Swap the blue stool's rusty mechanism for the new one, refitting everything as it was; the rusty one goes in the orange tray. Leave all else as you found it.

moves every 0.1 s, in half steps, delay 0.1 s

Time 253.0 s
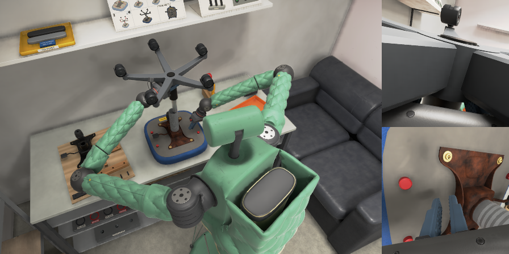C547 R491838556453587485438455436019e633741569 L474732548576492565565499424049e367772412

R499396502505500485500 L529464398e472444447
R489398501507500479522 L515458404e475436444
R481396500507500477500 L494442412
R482396498508500475523 L475428419
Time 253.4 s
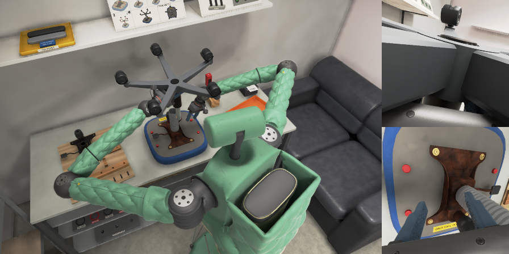C547 R491815556463592488433464435061e634732568 L480726526576492565565500424049e360756397

R478396497508498473500e427440519 L460418427
R468402496508500473500e408430520 L451410435
R441430494508500473500e377432525 L448410438
R420464494508500473500e347444526 L447412442
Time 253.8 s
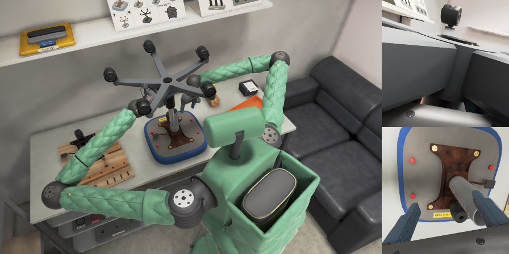C547 R484795556481598494428482433083e622719571 L472711511577494564564500423049e356748381

R414486494507500477500e343458520 L444412443
R420494496506500481500e356468512 L444410443
R443496495506500487500 L447410440
R466496494505500491500 L450410439e500502458
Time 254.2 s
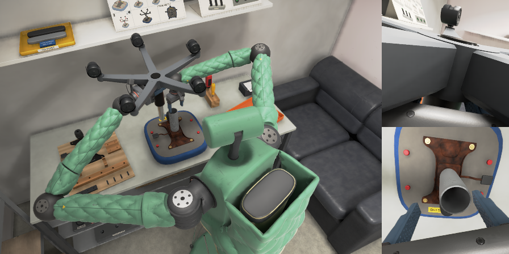C547 R467793556497600498426497433083e594708574 L460695498577494564564499423049e355746367

R485494495e457502504 L450408439e501504454
R499496497e474504502 L451410443e499508464
Re483504501 L450410445e502522480
L448410446e500512485
